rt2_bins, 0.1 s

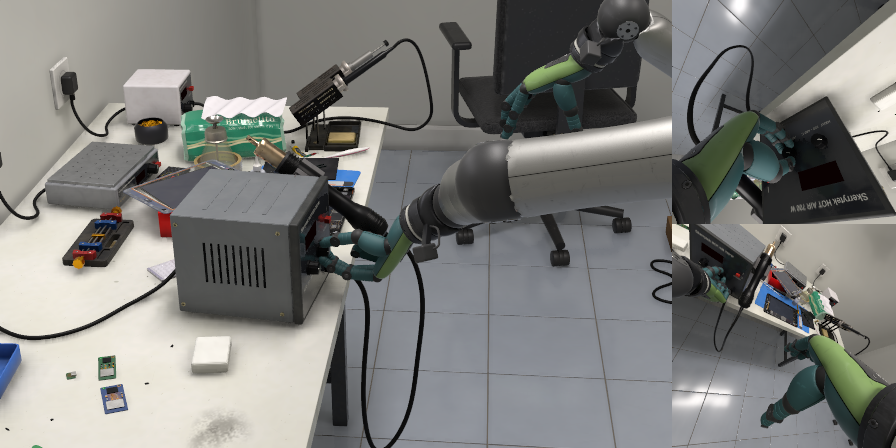R 552 -159 200, 0 0 -100, 99 17 0, 96, tips 15 -12 123, 21 106 124, 4 106 125, -13 107 122, -28 104 102. L 743 145 78, 94 34 1, -7 16 98, 11, tips 15 -33 124, 24 -59 126, 6 -59 125, -10 -42 56, -22 -42 51. Camera -164 1314 852, 54 -71 -44, -80 -59 -3

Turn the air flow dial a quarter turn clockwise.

0 128 128 128 128 128 128 0 128 128 128 128 128 128 128 128 128 128 128 128 128 128 128 128 128 128 141 133 128 255 128 128 128 128 128 128 128 128 128 128 128 128 128 128 128
